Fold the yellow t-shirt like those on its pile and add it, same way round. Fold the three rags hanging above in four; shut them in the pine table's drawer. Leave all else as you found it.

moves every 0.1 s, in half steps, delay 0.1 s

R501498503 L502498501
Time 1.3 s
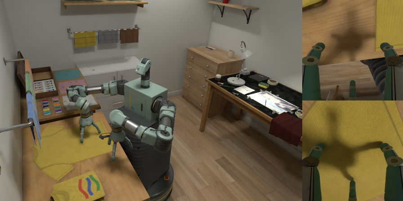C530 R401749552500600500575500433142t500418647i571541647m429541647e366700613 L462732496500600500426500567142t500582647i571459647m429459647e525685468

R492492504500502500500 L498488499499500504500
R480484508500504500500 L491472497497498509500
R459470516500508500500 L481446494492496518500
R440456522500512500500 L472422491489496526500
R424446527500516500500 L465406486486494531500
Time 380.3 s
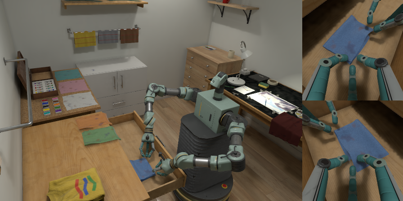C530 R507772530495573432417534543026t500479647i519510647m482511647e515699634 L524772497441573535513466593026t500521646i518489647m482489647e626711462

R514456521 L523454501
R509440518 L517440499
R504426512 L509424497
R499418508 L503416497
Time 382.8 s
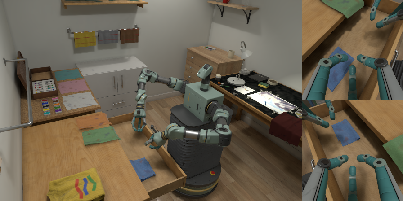C530 R487746569496573432416535542026t500479647i519510647m482511647e497686677 L507746532441573534511466593026t500521646i518489647m482489647e612700500

B500478501
hold
hold
hold
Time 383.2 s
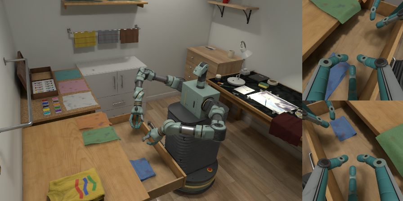C530 R485746573496573432416534542026t500479647i519510647m482511647e495686681 L505746536441573534511466593026t500521646i518489647m482489647e610700505

hold
hold
hold
hold
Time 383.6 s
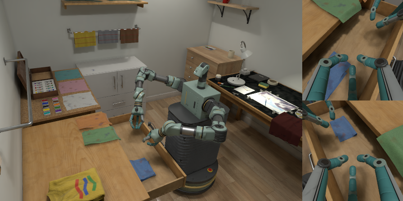C530 R485746573496573432416534542026t500479647i519510647m482511647e495686681 L505746536441573534511466593026t500521646i518489647m482489647e610700505

hold
R491498508497502501500t500498500i502501500m498501500 L491498508501498503500t500503500i502499500m498499500
R478500516496506501500t500489500i509506500m490505500 L479498514503494505500t500511500i509495500m490495500
R459502529491512501500t500481500i516510500m483509500 L461500523503490509500t500519500i516491500m483491500
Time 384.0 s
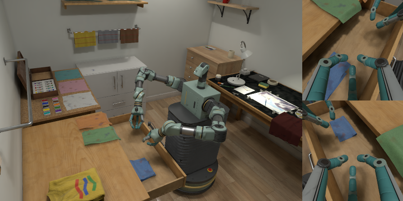C530 R484746573495573431416534542033t500475647i521512647m479512647e494686682 L504746537440572534511465593033t500525647i521488647m479488647e609700505

R443502538487516502500t500482500i516510500m483509500 L446502529504486512500t500518500i516491500m483491500
R434504541484518503500 L437504532504484514500
R431504545484518503500m495503500 L434504533506482515500
R429504544484518505500 L432504534506482515500
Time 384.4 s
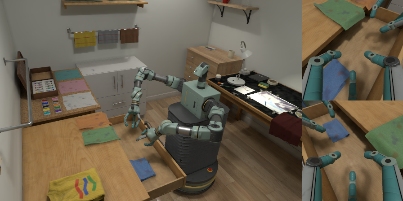C530 R474747579488567427420537547068t500458647i536521647m463521647e493689689 L495747541433568530505464593068t500542647i536479647m463479647e603701507

R429502544484520505500 L432504534506482515500
R429502544484520505500 L432504534505484516500
R431504545484520503500 L434504535505484516500
R431504545484518503500 L434502535505482516500
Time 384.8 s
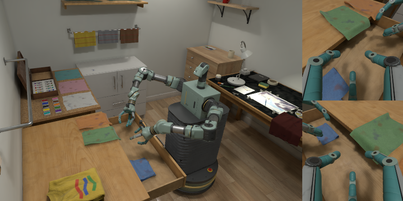C530 R462748585479560423424539552069t500457647i537522647m463521647e492693697 L483748546425561525500461592070t500543647i537479647m462479647e595702510

R431504543486518504500e498528533 L436502536506482515500
R441502538486516504500e498522525 L444502530506486515500
R453500529491514503500e499518516 L456500525504488512500e458518520
R473500518493508502500e499514510 L472498514
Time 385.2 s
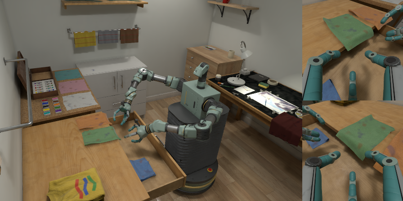C530 R452748591471554421428542555069t500457647i537522647m463521647e492697702 L473748550419554521495458591070t500543647i537479647m462479647e587705513

hold
L497498503
hold
hold
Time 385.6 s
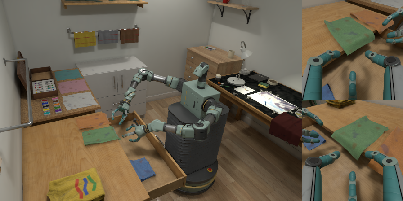C530 R450748593470553421429543556069t500457647i537522647m463521647e492698703 L471748551417553519494458590070t500543647i537479647m462479647e585705514

hold
hold
hold
R503496499
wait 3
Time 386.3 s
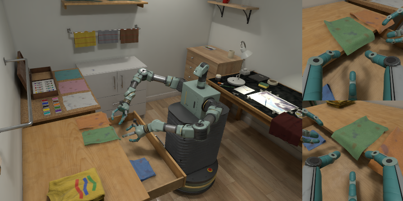C530 R450748592470553421429543556069t500457647i537522647m463521647e492698703 L471748551417553519494458590070t500543647i537479647m462479647e585705514

hold
R504504495t500496500i504502500m496502500 L499500502t500498500i497502500m503501500
R504510489 L496504505t500492499i490506498m510505498
R503518478500502500500m497502500 L487510508t500497499i497502499m504502499
R500522468 L480514510t500500501i501499500m499500500
R495524463 L472516510t500502501m497498501
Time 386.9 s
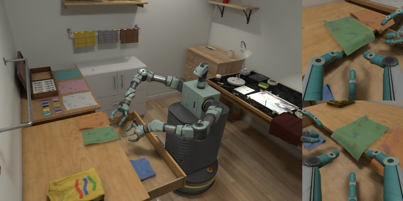C530 R450750590469553421429543556077t500454647i540524647m460523647e491699700 L470749552417553519494458591058t500538646i531482646m468482646e583706515

R490524461 L468518508
R485520461 L462518506
R481518462 L460516506
R478512463 L457512503
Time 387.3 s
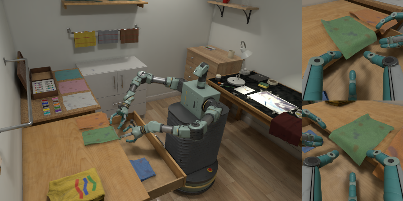C530 R447754584469553421429543556077t500454647i541524647m460523647e490702693 L465753553418553520494458590063t500540647i534480646m466480647e578708519

R476508463 L456508500
R474504464 L454504498
R471500465 L455500496
R474496470 L460498495
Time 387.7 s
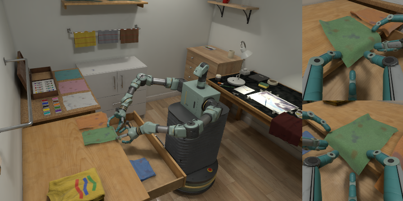C530 R443756578469553421429543556077t500454647i541524647m460523647e490705686 L457754553418553520494458590063t500540647i534480646m466480647e572709523

R480496477 L470496496
R488496485 L482496496
L494496500
hold
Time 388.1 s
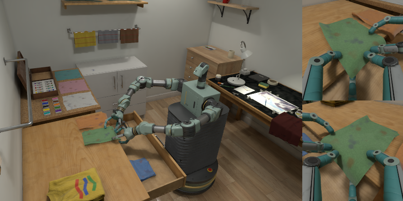C530 R439756574469553421429543556077t500454647i541524647m460523647e490708682 L452754552418553520494458590063t500540647i534480646m466480647e569710526

hold
hold
R506496502t500504500i496498500m504498500 Lt500495500i497502500m504503500
R505494504t500505500i496497500 L506496502i496503500
R506494506t500505500i496497500m505497500 L508496501t500494500m505503500
